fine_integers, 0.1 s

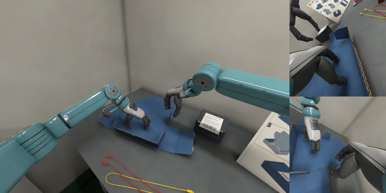R 640 -52 922, -4 6 -100, 87 50 0, 41, tips 15 20 124, 21 75 125, 4 76 125. L 620 103 817, 2 -1 -100, -12 99 -1, 61, tips 13 -10 123, 19 -86 125, 4 -85 125. Base. Head 8 31. Camera 217 11 1244, 85 12 -52, 13 -99 0
63966,-5159,92220,-15359,-26629,-516,4079,1518,1965,12410,2080,7468,12502,437,7622,12479,61961,10257,81670,-1817,31139,-154,6051,1276,-1023,12334,1886,-8609,12527,401,-8539,12493,0,0,0,1348,5474

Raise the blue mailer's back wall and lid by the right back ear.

66556,-5503,91419,-13175,-27638,-416,4702,1476,1571,12451,2078,7790,12516,436,7753,12502,61589,10623,79168,-1709,31340,15,6104,1542,-930,12480,2090,-8427,12502,402,-8544,12508,27,11,4,1343,5476
